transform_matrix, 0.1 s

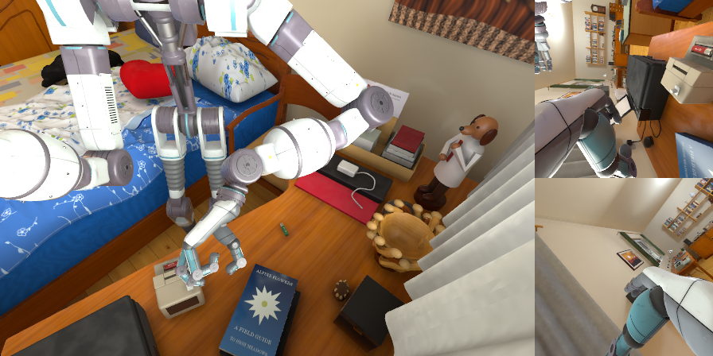R 763 -148 584, 75 66 -2, 63 -71 31, 119, tips 21 -14 152, 30 130 154, 6 130 155. L 612 177 238, 75 28 -60, -43 89 -12, 29, tips 24 -24 133, 25 -93 135, 9 -54 93. Camera 850 250 833, -67 6 -74, 3 100 5
right matrix: -0.191 0.630 0.753 0.763 0.245 -0.712 0.658 -0.148 0.950 0.310 -0.018 0.584; gripper: 0.119; thumb: 0.021 -0.014 0.152; index: 0.030 0.130 0.154; middle: 0.006 0.130 0.155
left matrix: -0.501 -0.432 0.750 0.612 -0.352 0.893 0.280 0.177 -0.791 -0.124 -0.600 0.238; gripper: 0.029; thumb: 0.024 -0.024 0.133; index: 0.025 -0.093 0.135; middle: 0.009 -0.054 0.093

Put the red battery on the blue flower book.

right matrix: -0.192 0.631 0.752 0.763 0.245 -0.711 0.659 -0.148 0.951 0.310 -0.018 0.584
left matrix: -0.641 -0.430 0.636 0.579 -0.372 0.899 0.232 0.131 -0.671 -0.088 -0.736 0.208; middle: 0.009 -0.055 0.093
